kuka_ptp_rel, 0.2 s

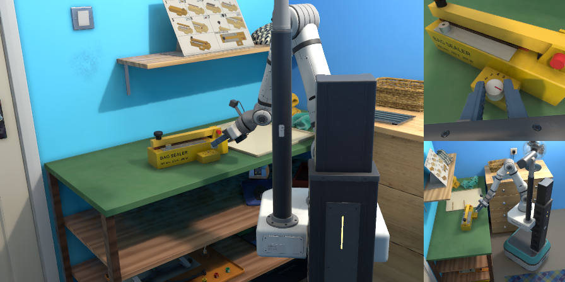R joints -40 19 136 129 38 23, 386 407 80, 22 80 -55, 96 -27 0, 24. Torso joints 388. Base. Camera -1305 112 624, 94 17 -30, 17 -98 -5

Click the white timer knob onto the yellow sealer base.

PTP_REL {A1 -0.10, A2 0.39, A3 -0.04, A4 0.45, A5 0.17, A6 -0.48}
GRIP(0.0)
